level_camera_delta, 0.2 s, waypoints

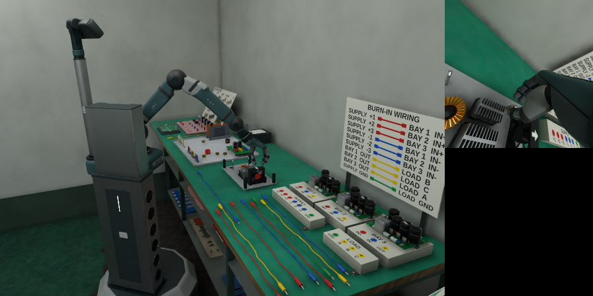R 169 636 1586, 1 99 -10, 100 0 9, 23, tips 15 28 125, 21 66 126, 4 66 126. Base. Camera 1527, -1 33 94, 100 3 0

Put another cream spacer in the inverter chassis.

R466488539500493500501t500500500i500500500m500500500 B500500500
